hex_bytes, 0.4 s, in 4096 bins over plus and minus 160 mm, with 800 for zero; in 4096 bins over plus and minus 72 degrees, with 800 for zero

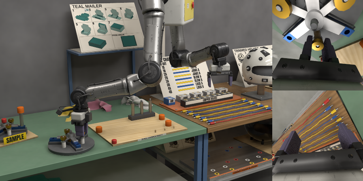R 422 451 1875, 5 100 3, -100 5 5, 94. L -258 601 1604, 0 100 0, 31 0 95, 26. Base. Camera 672, 0 25 97, 100 2 0

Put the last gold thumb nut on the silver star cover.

8008008008008008000007FE8048087FF7FEA71FFF800800800
